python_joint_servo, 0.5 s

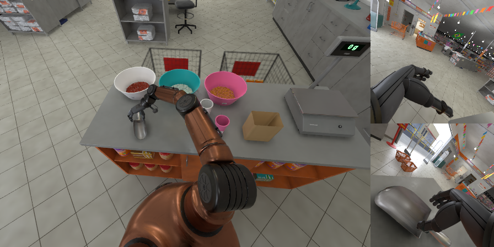R joints 32 87 47 41 -19 57 -83, 626 -157 60, -3 25 -97, 41 89 22, 53, tips 12 7 105, 18 73 106, 3 73 105, -10 74 102. L joints 33 17 -11 120 121 48 -78, 499 396 347, 73 -63 -28, -64 -77 8, 81, tips 13 10 103, 18 -89 104, 3 -89 105, -11 -90 102. Torso joints 272. Camera 36 -46 770, 44 -37 -82, -64 -77 0
right.servo_j([0.553, 1.520, 0.823, 0.710, -0.333, 0.992, -1.451])
right.gripper.move(0.053)
right.move_thumb(0.012, 0.007, 0.105)
right.move_index(0.018, 0.073, 0.106)
right.move_middle(0.003, 0.073, 0.105)
right.move_ring(-0.010, 0.074, 0.102)
left.servo_j([0.575, 0.298, -0.194, 2.103, 2.111, 0.842, -1.360])
left.gripper.move(0.081)
left.move_thumb(0.013, 0.010, 0.103)
left.move_index(0.018, -0.089, 0.104)
left.move_middle(0.003, -0.089, 0.105)
left.move_ring(-0.011, -0.090, 0.102)
torso.move(0.272)

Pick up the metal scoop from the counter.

right.servo_j([0.582, 1.487, 0.834, 0.761, -0.361, 0.868, -1.525])
right.move_thumb(0.013, 0.006, 0.105)
right.move_ring(-0.010, 0.073, 0.102)
